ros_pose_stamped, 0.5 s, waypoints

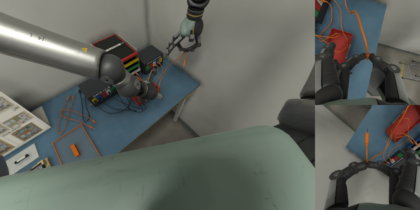R 585 -244 296, 1 -1 -100, 26 97 -1, 0, tips 0 -9 130, 23 88 140, 0 6 132, -23 88 140. L 443 -74 179, 35 -47 -81, -75 -66 6, 3, tips 0 11 144, 23 -80 145, 0 -9 146, -23 -84 143. Base. Camera 120 -13 658, 47 -9 -88, -19 -98 0
right_pose: {position: {x: 0.5850, y: -0.2443, z: 0.2961}, orientation: {x: 0.130, y: 0.991, z: -0.004, w: 0.005}}
right_gripper: {position: 0.0000}
right_thumb: {thumb_x: 0.0000, thumb_y: -0.0086, thumb_z: 0.1297}
right_index: {index_x: 0.0230, index_y: 0.0879, index_z: 0.1398}
right_middle: {middle_x: 0.0000, middle_y: 0.0056, middle_z: 0.1320}
right_ring: {ring_x: -0.0230, ring_y: 0.0883, ring_z: 0.1399}
left_pose: {position: {x: 0.4433, y: -0.0742, z: 0.1793}, orientation: {x: 0.870, y: -0.384, z: 0.270, w: 0.153}}
left_gripper: {position: 0.0028}
left_thumb: {thumb_x: 0.0000, thumb_y: 0.0113, thumb_z: 0.1442}
left_index: {index_x: 0.0230, index_y: -0.0799, index_z: 0.1445}
left_middle: {middle_x: 0.0000, middle_y: -0.0091, middle_z: 0.1464}
left_ring: {ring_x: -0.0230, ring_y: -0.0835, ring_z: 0.1434}
base: {forward: 0.0000, left: 0.0000, turn_left: 0.000}

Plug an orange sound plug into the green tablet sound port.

right_pose: {position: {x: 0.5822, y: -0.2406, z: 0.2021}, orientation: {x: 0.131, y: 0.991, z: -0.002, w: 0.007}}
right_thumb: {thumb_x: 0.0000, thumb_y: -0.0055, thumb_z: 0.1276}
right_index: {index_x: 0.0230, index_y: 0.0873, index_z: 0.1406}
right_middle: {middle_x: 0.0000, middle_y: -0.0004, middle_z: 0.1280}
right_ring: {ring_x: -0.0230, ring_y: 0.0875, ring_z: 0.1398}
left_pose: {position: {x: 0.4330, y: -0.0623, z: 0.1830}, orientation: {x: 0.868, y: -0.388, z: 0.269, w: 0.154}}
left_gripper: {position: 0.0000}
left_thumb: {thumb_x: 0.0000, thumb_y: -0.0016, thumb_z: 0.1382}
left_index: {index_x: 0.0230, index_y: -0.0795, index_z: 0.1447}
left_middle: {middle_x: 0.0000, middle_y: 0.0122, middle_z: 0.1351}
left_ring: {ring_x: -0.0230, ring_y: -0.0879, ring_z: 0.1395}
base: {forward: 0.0001, left: 0.0000, turn_left: 0.000}
